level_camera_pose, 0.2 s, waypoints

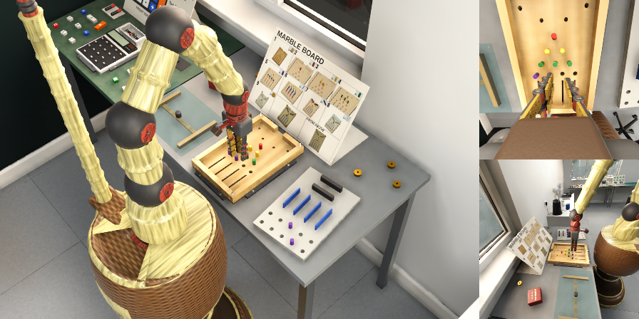R -74 1420 1206, 0 100 1, 66 1 -75, 25. Camera 1499, -4 77 64, 100 5 0
R482855551500600501566501425025

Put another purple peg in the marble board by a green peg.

R489854539500600501565500424025
